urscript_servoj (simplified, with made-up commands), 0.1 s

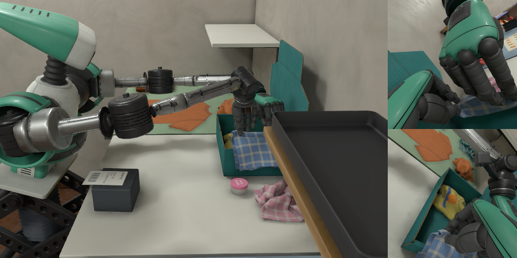R joints 116 6 -93 41 127 -72 -57, 655 49 955, 6 1 -100, 3 100 1, 0, tips 13 37 125, 21 51 126, 4 52 127, -12 46 121, -28 49 109. L joints 102 21 -76 38 135 -56 -62, 753 58 952, 17 -48 -86, -41 76 -50, 0, tips 16 -37 125, 22 -51 126, 1 -51 126, -13 -47 122, -27 -49 109. Torso joints 144. Base. Camera 569 -1025 1418, -5 92 -40, 100 6 0
right: servoj([2.0298, 0.1054, -1.6251, 0.7212, 2.2230, -1.2575, -0.9921])
right: rq_move(255)
right: set_thumb([0.013, 0.037, 0.125])
right: set_index([0.021, 0.051, 0.126])
right: set_middle([0.004, 0.052, 0.127])
right: set_ring([-0.012, 0.046, 0.121])
right: set_little([-0.028, 0.049, 0.109])
left: servoj([1.7786, 0.3650, -1.3203, 0.6611, 2.3614, -0.9744, -1.0757])
left: rq_move(255)
left: set_thumb([0.016, -0.037, 0.125])
left: set_index([0.022, -0.051, 0.126])
left: set_middle([0.001, -0.051, 0.126])
left: set_ring([-0.013, -0.047, 0.122])
left: set_little([-0.027, -0.049, 0.109])
set_torso([0.144])
set_base([0.000, 0.000, 0.0000])

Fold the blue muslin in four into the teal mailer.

right: servoj([2.0105, 0.0616, -1.6337, 0.7028, 2.2160, -1.2261, -0.9796])
right: set_thumb([0.020, 0.079, 0.102])
right: set_index([0.019, 0.029, 0.115])
right: set_middle([0.005, 0.036, 0.118])
right: set_ring([-0.011, 0.042, 0.119])
left: servoj([1.7549, 0.3907, -1.2954, 0.6576, 2.3387, -1.0031, -1.0968])
left: set_thumb([0.020, -0.079, 0.102])
left: set_index([0.018, -0.027, 0.114])
left: set_middle([0.005, -0.039, 0.119])
set_base([0.000, 0.000, -0.0002])
